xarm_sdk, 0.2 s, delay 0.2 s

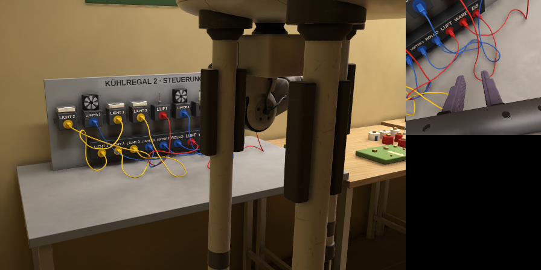R 714 -162 219, 58 -26 -77, -42 -91 0, 28. Base. Camera -566 554 508, 86 -45 -24, -46 -89 0
arm.set_servo_cartesian([714.2, -161.7, 218.8, 179.9, -39.5, -24.5])
arm.set_gripper_position(214)
base.move(0.0, 0.0, 0.0)

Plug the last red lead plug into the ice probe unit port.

finish()
